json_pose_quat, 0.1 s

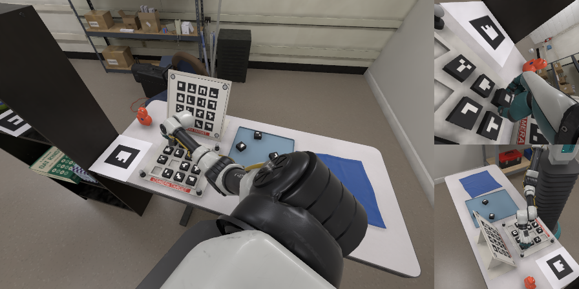R 590 -359 45, 8 -20 -98, 93 37 0, 21, tips 15 22 124, 15 71 125, 6 45 63, -10 43 56, -22 42 51. Base. Head -50 51. Camera 44 -63 732, 40 -48 -78, -77 -64 0
{"arm": {"position": [0.590, -0.359, 0.045], "rotation": [0.087, 0.557, 0.824, -0.061], "gripper": 0.021, "thumb": [0.015, 0.022, 0.124], "index": [0.015, 0.071, 0.125], "middle": [0.006, 0.045, 0.063], "ring": [-0.010, 0.043, 0.056], "little": [-0.022, 0.042, 0.051]}, "base": [0.000, 0.000, 0.000], "head": [-0.874, 0.891]}

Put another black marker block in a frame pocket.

{"arm": {"position": [0.590, -0.359, 0.039], "gripper": 0.006, "thumb": [0.016, 0.040, 0.119], "index": [0.017, 0.053, 0.121], "ring": [-0.010, 0.043, 0.055], "little": [-0.021, 0.041, 0.051]}}
